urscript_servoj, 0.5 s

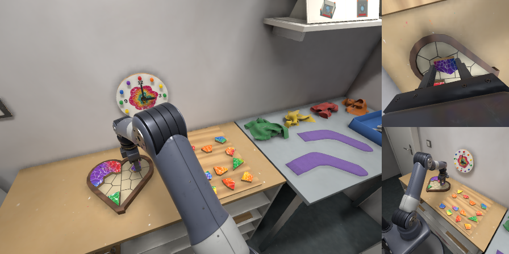R joints -20 52 63 0 65 104, 585 189 78, -1 -1 -100, -99 -10 1, 50. Torso joints 472. Base. Camera 22 125 709, 73 -26 -63, -34 -94 0
servoj([-0.3461, 0.9137, 1.1021, -0.0028, 1.1396, 1.8161])
rq_move(138)
set_torso([0.472])
set_base([0.000, 0.000, 0.0000])

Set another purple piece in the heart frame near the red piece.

servoj([-0.5101, 1.0495, 0.8554, -0.0008, 1.2468, 2.4355])
rq_move(161)
set_base([0.000, 0.000, 0.0001])
